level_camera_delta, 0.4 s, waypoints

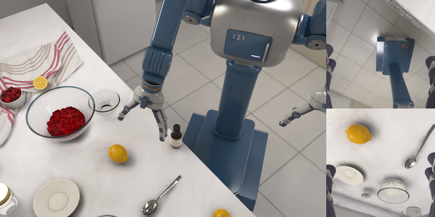R -68 775 589, -22 96 -19, 91 13 -39, 126, tips 0 -75 146, 12 74 147, -12 74 147. L 384 647 476, 0 100 0, -94 0 34, 126, tips 0 75 145, 12 -74 147, -12 -74 147. Camera 1887, 0 76 65, 100 0 0

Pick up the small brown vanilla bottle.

R516566485474485511500 L500500500500500500500
